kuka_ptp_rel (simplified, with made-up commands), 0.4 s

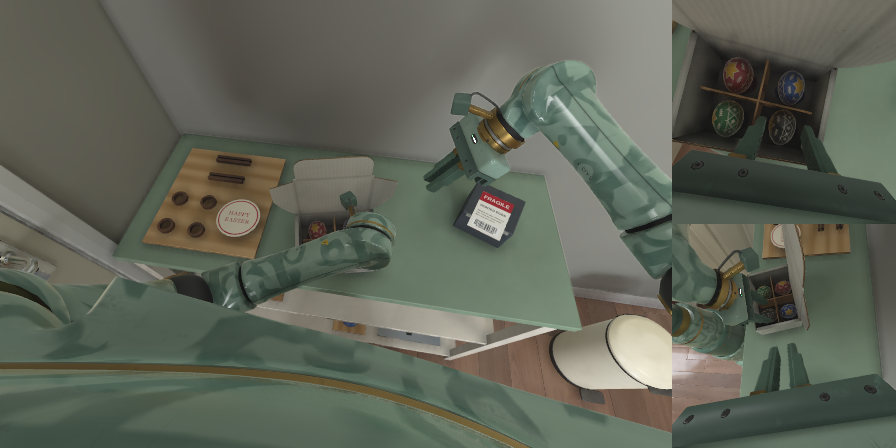R joints 55 25 -53 83 116 -107 -30, 469 -70 229, -16 50 -85, 95 32 1, 12. L joints 19 8 -56 98 35 -117 114, 378 48 67, 38 13 -92, 33 -94 0, 49. Torso joints 484. Base. Head 15 60. Camera 91 17 665, 48 13 -87, 26 -97 0

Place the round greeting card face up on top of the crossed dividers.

R: PTP_REL {A1 -0.03, A2 -0.06, A3 -0.01, A4 -0.07, A5 -0.07, A6 0.03, A7 -0.03}
L: PTP_REL {A1 -5.98, A2 6.56, A3 6.07, A4 15.85, A5 5.65, A6 -10.46, A7 0.47}
